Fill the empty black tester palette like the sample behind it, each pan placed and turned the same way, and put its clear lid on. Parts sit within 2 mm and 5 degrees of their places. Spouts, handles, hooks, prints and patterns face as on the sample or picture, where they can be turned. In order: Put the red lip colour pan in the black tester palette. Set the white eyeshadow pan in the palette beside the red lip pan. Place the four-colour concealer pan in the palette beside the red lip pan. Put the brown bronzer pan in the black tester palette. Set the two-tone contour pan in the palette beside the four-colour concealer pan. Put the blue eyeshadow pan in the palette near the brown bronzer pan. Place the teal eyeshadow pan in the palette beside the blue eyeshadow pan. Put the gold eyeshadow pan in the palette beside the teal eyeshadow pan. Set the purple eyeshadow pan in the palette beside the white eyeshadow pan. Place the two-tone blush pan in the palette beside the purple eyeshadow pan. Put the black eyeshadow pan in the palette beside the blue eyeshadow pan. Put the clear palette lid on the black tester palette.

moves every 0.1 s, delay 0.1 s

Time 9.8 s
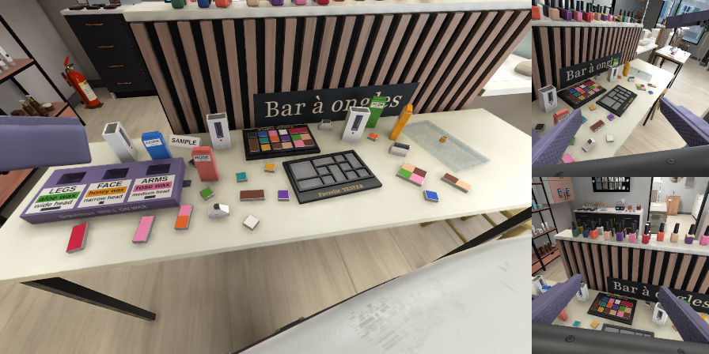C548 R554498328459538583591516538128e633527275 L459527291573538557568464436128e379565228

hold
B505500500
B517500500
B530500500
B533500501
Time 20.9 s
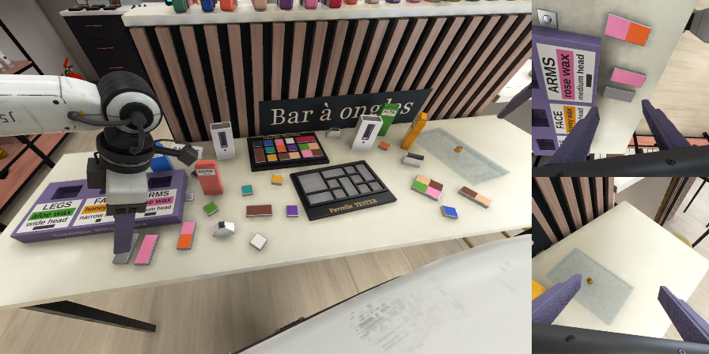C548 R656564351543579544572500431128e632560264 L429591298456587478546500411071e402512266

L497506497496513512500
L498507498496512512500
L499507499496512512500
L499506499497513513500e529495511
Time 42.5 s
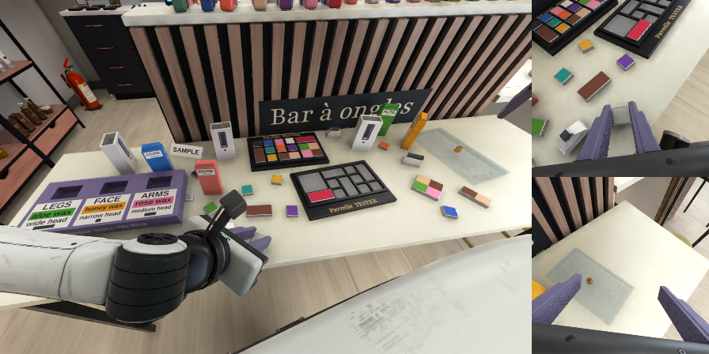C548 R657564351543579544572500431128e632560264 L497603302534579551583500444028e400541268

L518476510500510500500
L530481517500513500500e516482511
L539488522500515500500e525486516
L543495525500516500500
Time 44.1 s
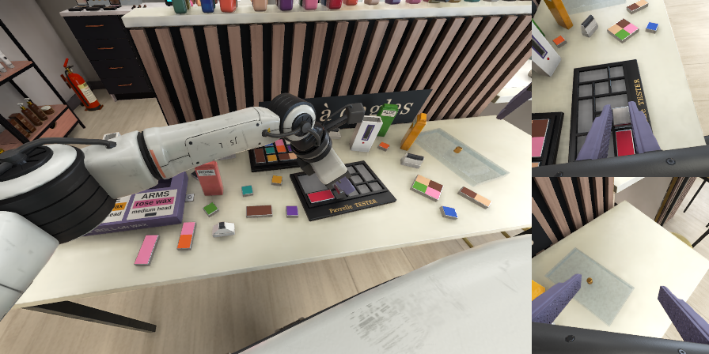C548 R656564351543579544572500431128e631560264 L550596334559579515525500403028e446541284

hold
L500506500
L500510500
L500510500
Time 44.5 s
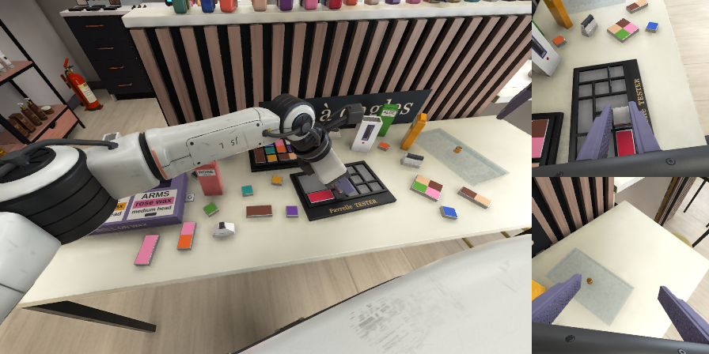C548 R656564351543579544572500431128e632560264 L549597334559579515525500403028e446542284

L499509500
L499507500
L500504500
L500502500
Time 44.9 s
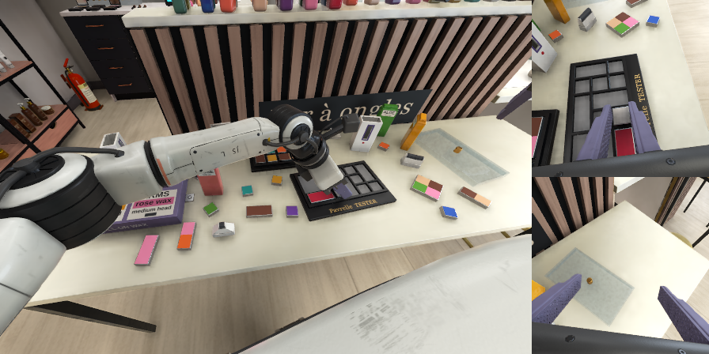C548 R656564351543579544572500431128e632560264 L549601334559579515525500403028e446544284

L500501500500500500510
L500501500500500500507
hold
hold
L500501500500500500500
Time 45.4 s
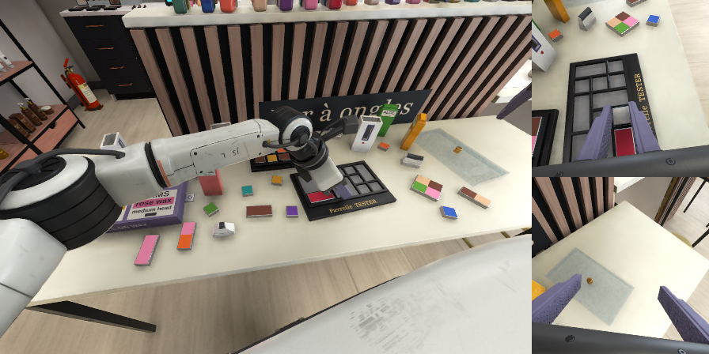C548 R656564351543579544572500431128e632560264 L549601334559579515525500403029e446544284

hold
hold
hold
R491501498 L500493500
R481503496499500501500 L499484500500498500500
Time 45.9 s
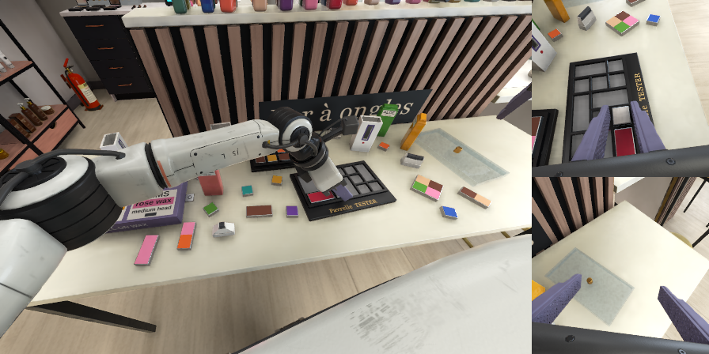C548 R656564351543579544572500431128e632560264 L549601334559579515525500403035e446544284

R472504494499499501500e502498496 L495474500500494500500
R465505492498499501500e504495495 L490466500500491500500
R459506491498499502500e504491496 L479462500500488500500
R456506491498499502500e503491499 L469462500500486500500
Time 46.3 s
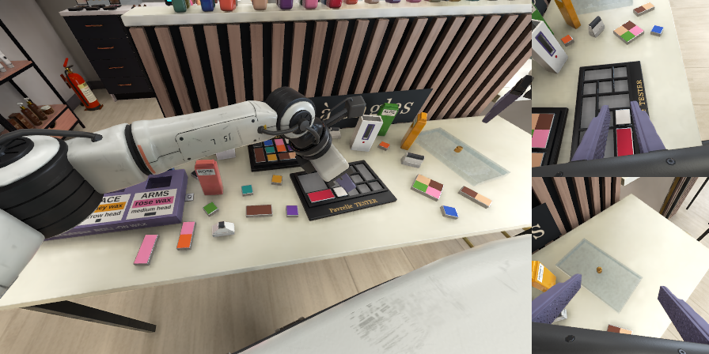C548 R645565348542580543573499431128e632559263 L547590334558579520533500406035e442537284

R458506491498499502500e503490501 L460468500500485500500
R464506492498499502500e503489502 L453476499500485500500
R472505494499499502500e502491502 L449484499500485500500
R480503496499499502500 L447490499499485501500
